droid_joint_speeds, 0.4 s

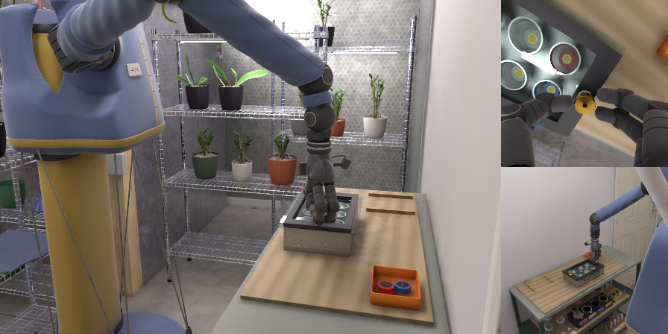R joints 112 40 -137 99 -56 11 -148, 786 -355 106, 0 0 -100, 39 -92 1, 33, tips 0 -29 159, 15 27 160, -15 27 160. Torso joints 761. Base. Camera 870 -1510 551, -21 94 -26, 98 22 -1

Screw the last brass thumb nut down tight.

[0.00, 0.00, 0.00, 0.00, 0.00, 0.00, -0.04, 0.80, 0.000, 0.005, 0.000, 0.000, -0.004, 0.000, 0.000, -0.005, 0.000, 0.000, 0.000, 0.000, 0.000]
